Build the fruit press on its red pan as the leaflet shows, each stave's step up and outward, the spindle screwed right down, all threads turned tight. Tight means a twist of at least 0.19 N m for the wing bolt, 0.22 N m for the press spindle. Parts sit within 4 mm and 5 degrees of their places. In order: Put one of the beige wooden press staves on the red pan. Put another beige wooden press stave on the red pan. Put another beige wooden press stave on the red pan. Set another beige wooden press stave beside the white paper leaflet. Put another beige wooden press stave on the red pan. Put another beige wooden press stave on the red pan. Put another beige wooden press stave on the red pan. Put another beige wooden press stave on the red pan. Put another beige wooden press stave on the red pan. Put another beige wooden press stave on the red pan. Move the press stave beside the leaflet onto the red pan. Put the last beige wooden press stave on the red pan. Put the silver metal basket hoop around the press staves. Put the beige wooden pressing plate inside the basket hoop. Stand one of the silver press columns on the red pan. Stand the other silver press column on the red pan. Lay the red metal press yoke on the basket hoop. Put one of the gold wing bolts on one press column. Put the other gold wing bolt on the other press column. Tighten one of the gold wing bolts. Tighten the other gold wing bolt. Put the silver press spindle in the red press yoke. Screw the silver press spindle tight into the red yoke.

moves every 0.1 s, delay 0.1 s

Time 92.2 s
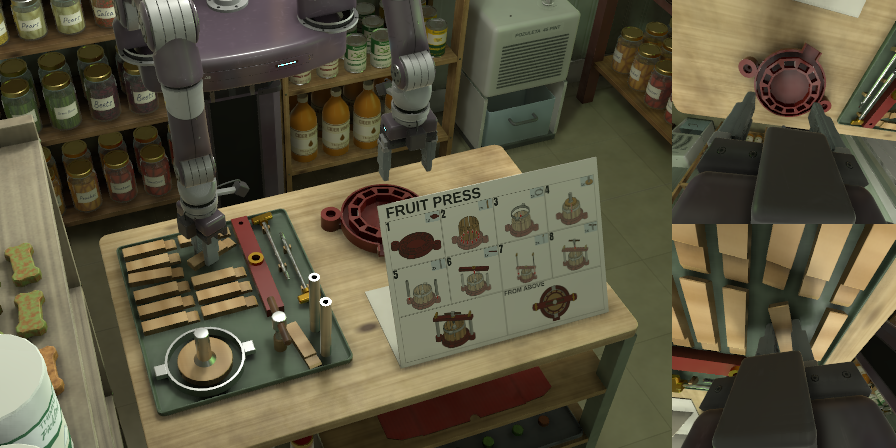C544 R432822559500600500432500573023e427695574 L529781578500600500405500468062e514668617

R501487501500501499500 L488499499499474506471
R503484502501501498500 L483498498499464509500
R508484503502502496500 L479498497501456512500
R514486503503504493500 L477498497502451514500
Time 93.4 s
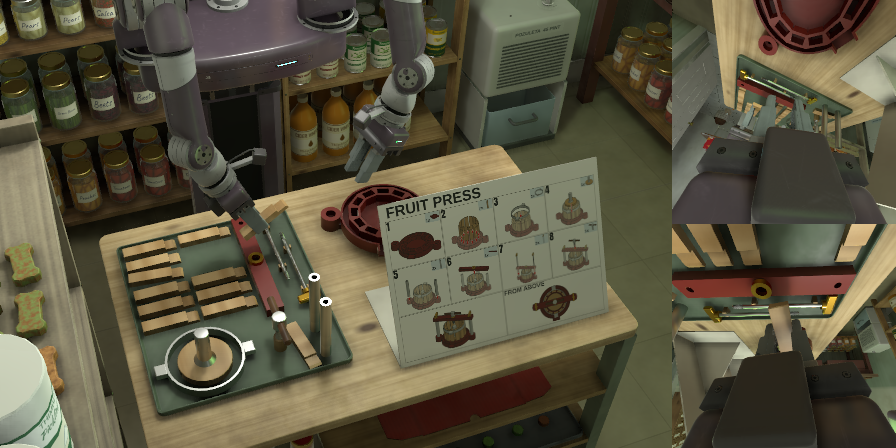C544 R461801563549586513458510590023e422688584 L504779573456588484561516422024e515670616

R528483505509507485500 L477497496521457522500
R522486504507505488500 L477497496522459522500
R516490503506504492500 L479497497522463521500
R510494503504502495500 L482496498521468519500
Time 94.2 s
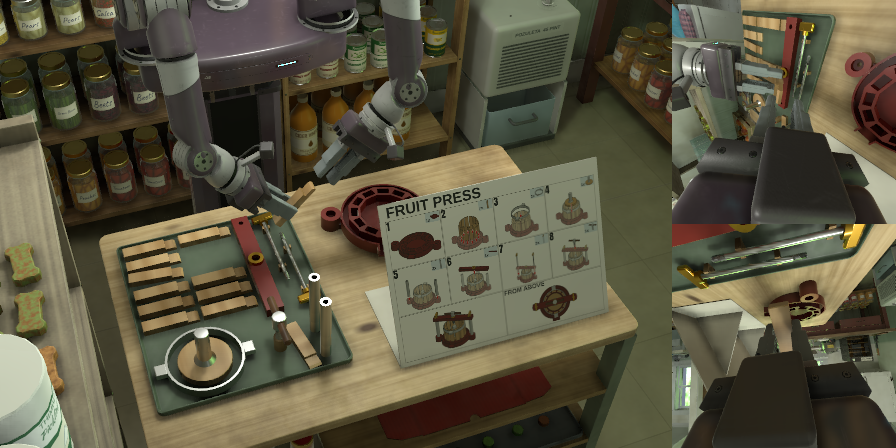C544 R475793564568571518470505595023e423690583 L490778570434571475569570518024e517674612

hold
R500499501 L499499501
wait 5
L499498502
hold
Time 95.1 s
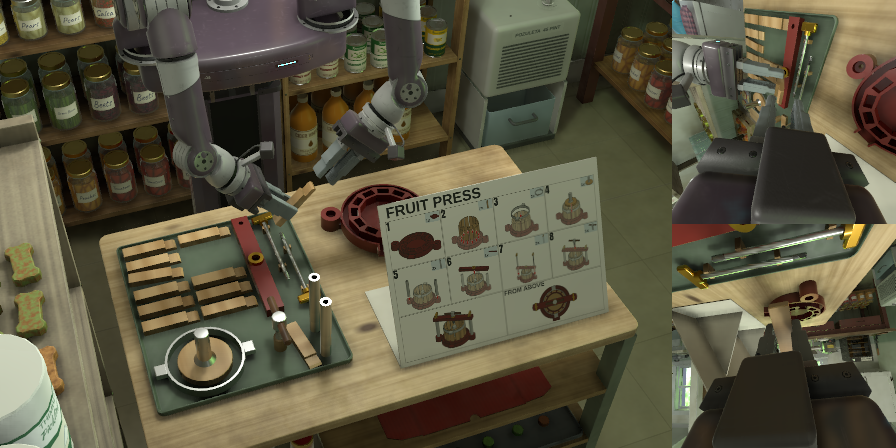C544 R475793564568571518470505595023e423690583 L490777570434571475568571518024e517675612

hold
hold
L495503499
L490506497
L486510495
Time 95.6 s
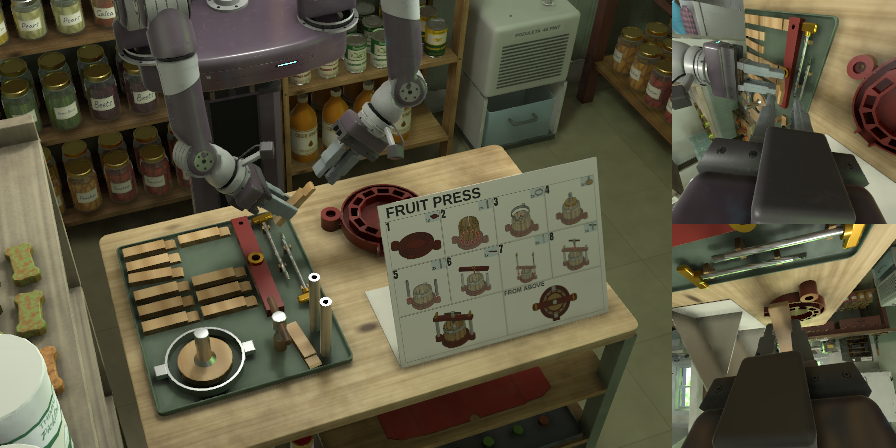C544 R475793564568571518470505595023e423690583 L489778570434571475568571518024e516675612

L484512494500500499500
L486511495
L490508497
L495504499500500500500
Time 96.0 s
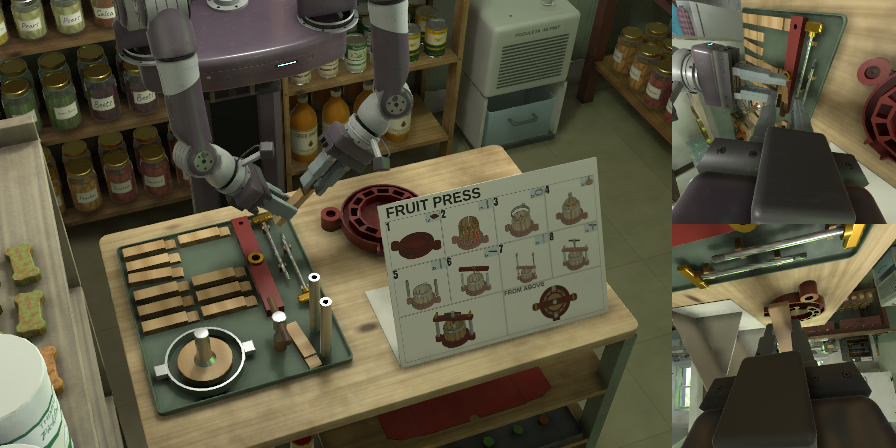C544 R475793564568571518470505595023e423690583 L483783567434571475569570518024e513678608

L498501501500500500476
hold
hold
hold
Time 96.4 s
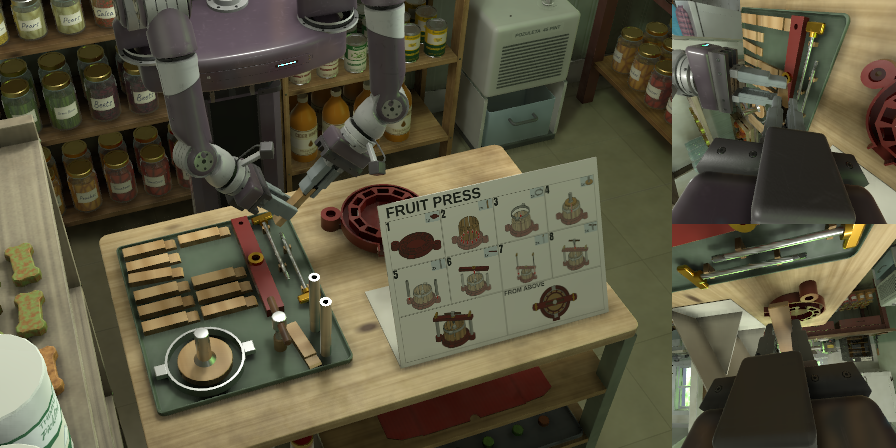C544 R475793564568571518470505595023e423690583 L482784567434571475569570518007e512679607

R500499501500500500512
hold
hold
hold
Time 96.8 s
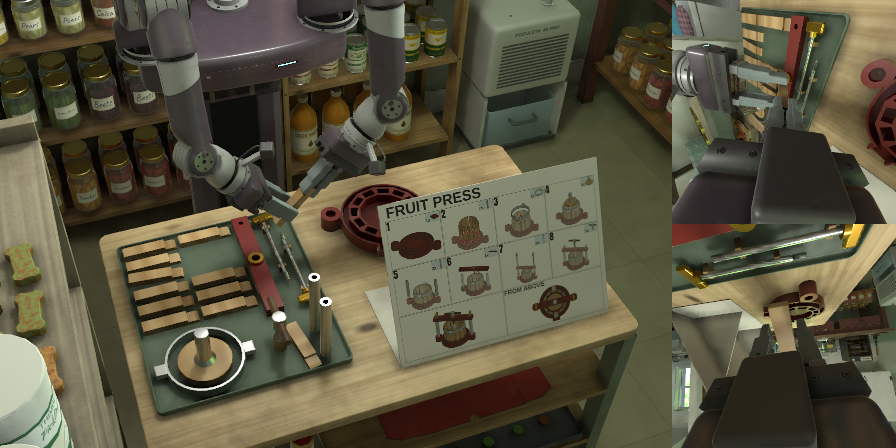C544 R475793564568571519469505595035e423690583 L482784567434571475569570518007e512679607

R499499501
R496497501
R494494500 L500498501500501500500
R490490498 L504496503498503498500
R487489497499500501496 L510495505495507495500
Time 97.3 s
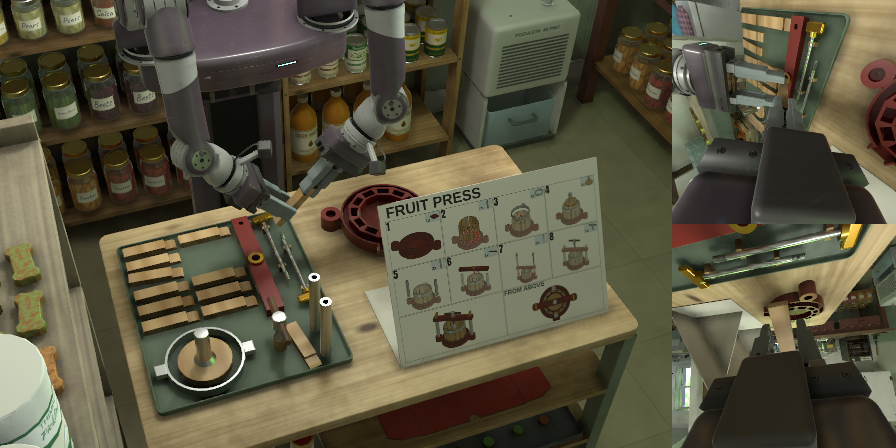C544 R473792564568571518469505595035e422689583 L482784567434571475569570518007e512679607

R486493496499500503500 L516497509489517490500
R486500495498500506500 L521499512483526484500
R484507492497500509500 L527501514478535479500
R481513490497500512500 L531501516477541477500
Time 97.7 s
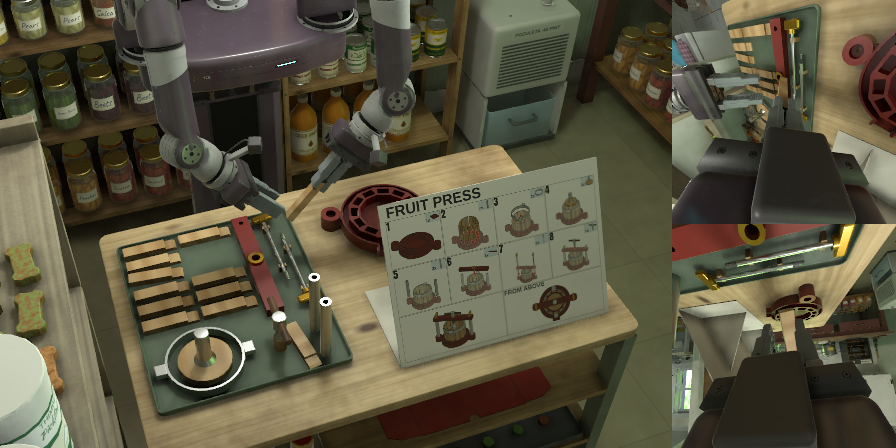C544 R468790562565574517469505595031e419686584 L488783570439577478579560491007e514676610

R475519488496500516500 L532501517478544477500
R470523485495500520500 L532501516480546477500
R467525482494500523500 L532501517482548478500
R465525481493500524500 L533501517484550479500
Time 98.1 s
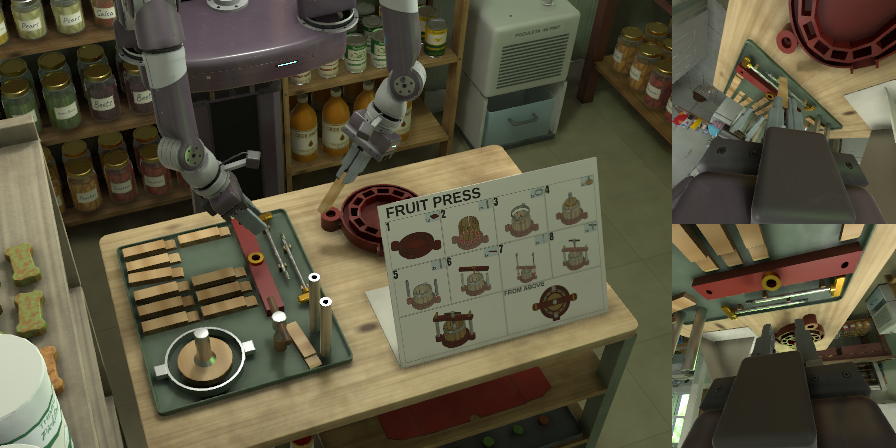C544 R457798556547587513468503595031e420686582 L502783576455588484566520428007e515672615

R466524481493500523500 L533501517487551480500
R469521483494500521500 L533501517490551480500
R474517486495500518500 L532500517492552481500
R479513489495500514500 L532500517494553483500
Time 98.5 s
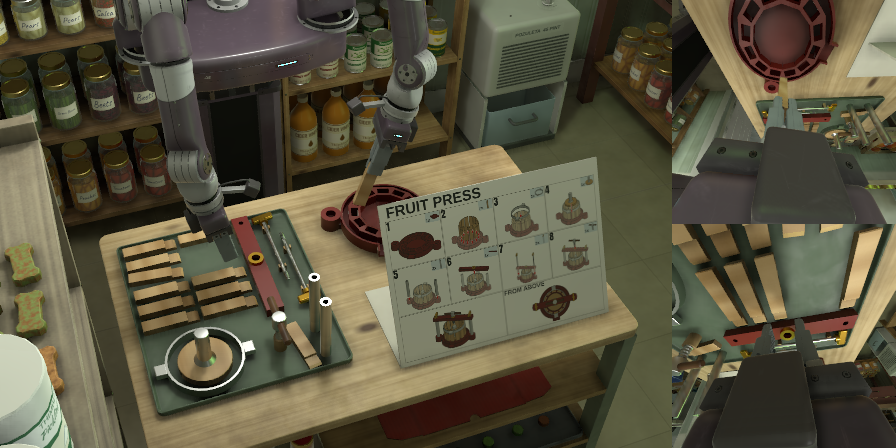C544 R443808548517598505467500595031e423689577 L516784583474596491501491400007e516669619

R485509493496500510500 L532500517498551484500
R491506496497500507500 L529500516500548486500
R495503498 L523502513501538489500
L515506510501527492500
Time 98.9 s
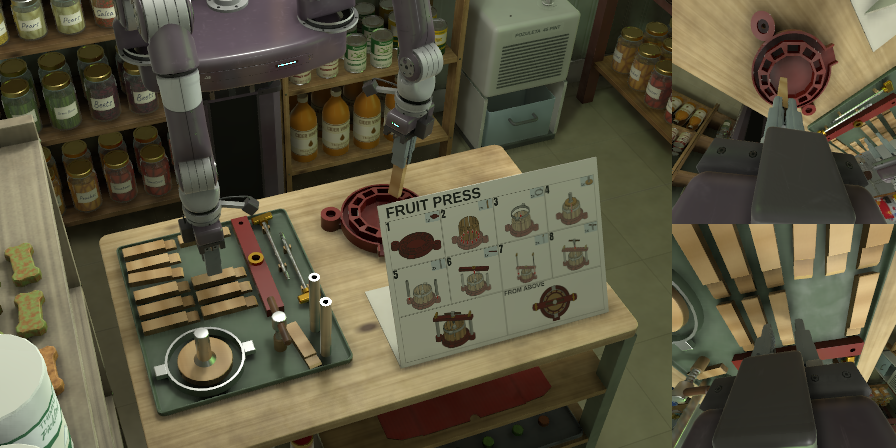C544 R437813545501600500467500594031e425692574 L530784589493600498431494428007e517668622

L507511508501515495500
L501512506500506498500
L499508503
hold
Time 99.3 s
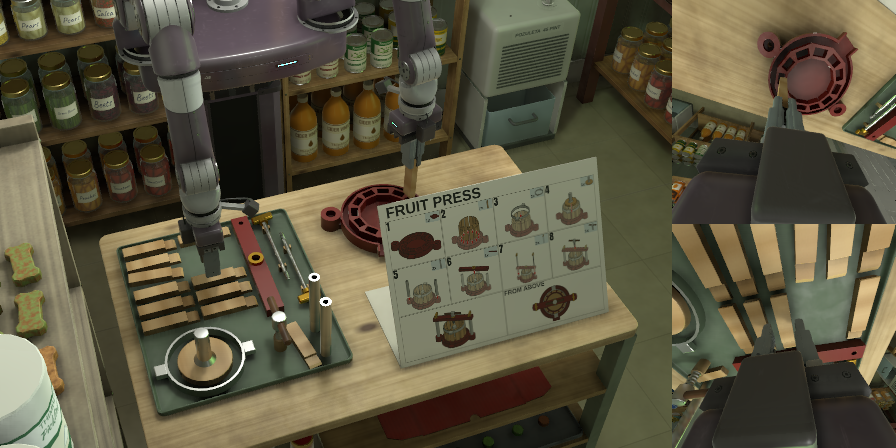C544 R436813544500600500467500594031e425692574 L534788592500600500415500448007e518670621

hold
hold
hold
R499503501 L501502501500500499500
R499507502 L502506501
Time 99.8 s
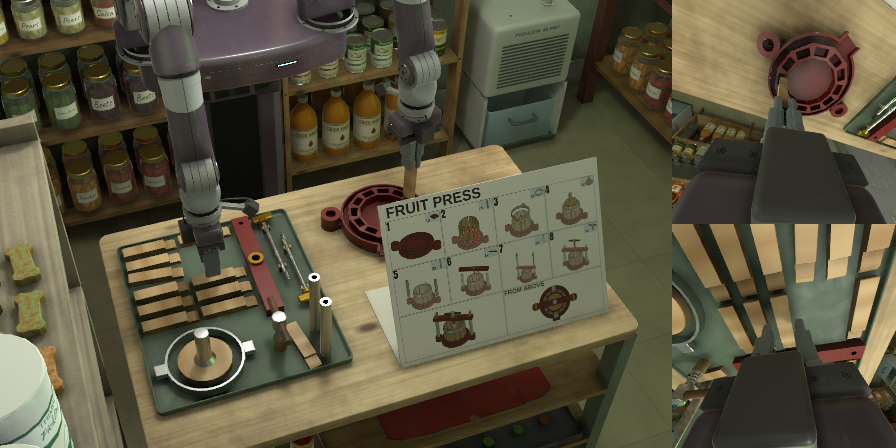C544 R436813544500600500467500594031e425692574 L534789592500600500415500448007e519670620

R499510502501500500500 L501508501
R500512501e501507498 L500508501e504505492
R500512500e502512496 L500509501
R499511501e502511497 L499510501
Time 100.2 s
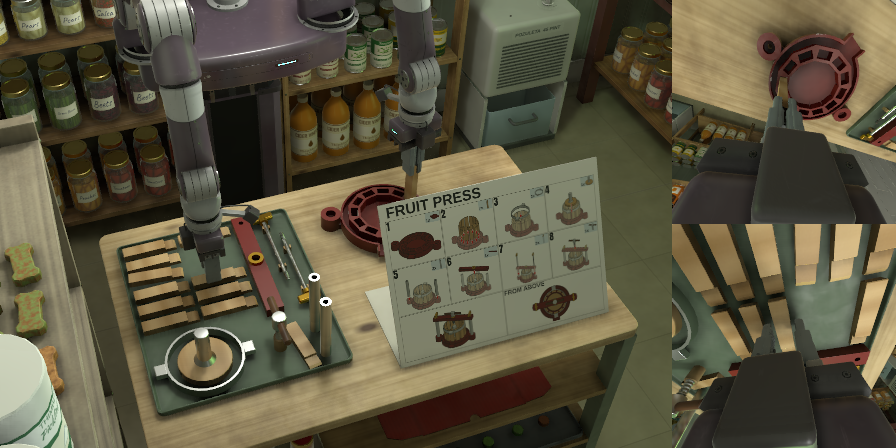C544 R436818544500600501467499594031e426696573 L535793592501600500414501448007e520672618

R499508501e501509497 L499511502
R499506501e502506497 L499508502
L499504502
R500501501500499500469 L499501501500500500513
